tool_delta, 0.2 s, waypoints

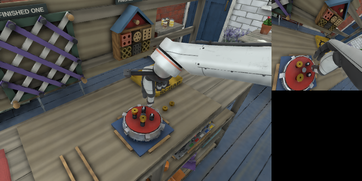R 66 459 518, 0 100 -1, -7 1 100, 31, tips 21 40 177, 34 93 178, 9 92 178, -14 57 90, -31 55 82. Base. Camera 614, 2 63 78, 100 -3 0

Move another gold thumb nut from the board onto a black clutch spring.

R464522505500500479499t500500500i500500500m500500500r500500503l501500502 B500500500
